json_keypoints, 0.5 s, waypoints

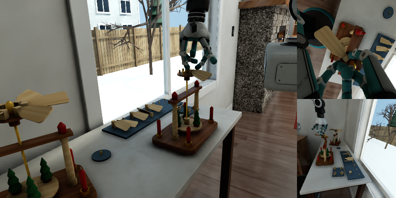R 397 -31 294, 4 16 -99, 75 -66 -8, 90, tips 0 -124 123, 20 -7 147, -8 -10 124, 13 -17 93, -19 -6 147. Base. Camera 178 709 423, 46 -83 -31, -88 -47 -5
{"arm": {"points": [392.3, -50.1, 412.0, 356.3, 5.3, 297.9, 438.0, -67.3, 289.5], "thumb": [0.0, -124.2, 123.3], "index": [19.9, -6.6, 147.0], "middle": [-8.0, -10.4, 124.4], "ring": [12.8, -16.6, 92.8], "little": [-19.0, -6.0, 146.6]}, "base": [0.0, 0.0, 0.000]}

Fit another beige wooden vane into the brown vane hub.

{"arm": {"points": [457.6, -15.4, 427.1, 409.1, 30.4, 313.3, 502.3, -26.3, 303.5], "thumb": [0.0, -123.5, 123.1], "index": [19.8, -6.4, 146.9], "middle": [-8.1, -10.5, 124.4], "ring": [12.8, -16.6, 92.7], "little": [-19.3, -6.2, 147.3]}, "base": [0.2, 0.0, 0.000]}
